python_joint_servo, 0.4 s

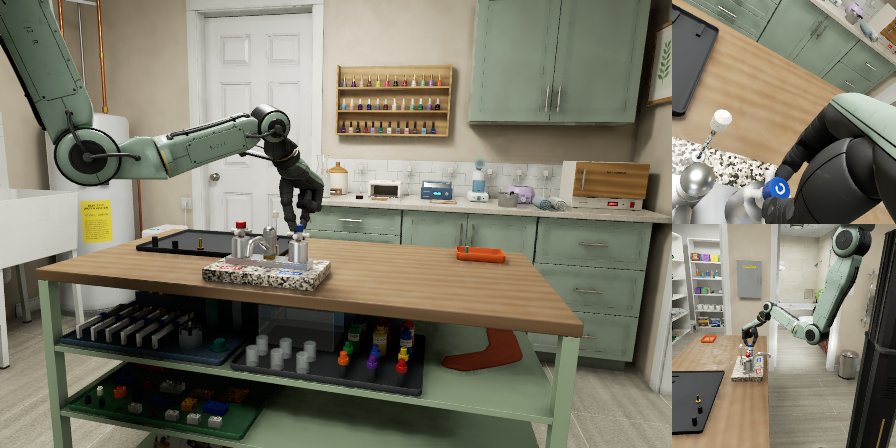R joints 37 11 97 18 -76 -28, 565 -274 964, 0 0 -100, 99 -14 0, 9, tips 20 37 148, 21 75 150, 8 54 76, -14 52 67. Torso joints 796. Base. Camera -340 -804 1143, 89 42 -17, 43 -90 2
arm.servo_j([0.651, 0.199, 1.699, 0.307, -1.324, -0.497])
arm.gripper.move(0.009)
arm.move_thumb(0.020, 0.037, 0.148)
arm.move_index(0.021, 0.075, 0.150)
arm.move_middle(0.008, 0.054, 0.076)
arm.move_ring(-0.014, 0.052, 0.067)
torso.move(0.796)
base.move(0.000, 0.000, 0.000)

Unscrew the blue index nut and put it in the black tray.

arm.servo_j([0.731, 0.355, 1.478, 0.592, -1.562, -1.110])
arm.gripper.move(0.000)
arm.move_thumb(0.020, 0.048, 0.145)
arm.move_index(0.023, 0.062, 0.146)
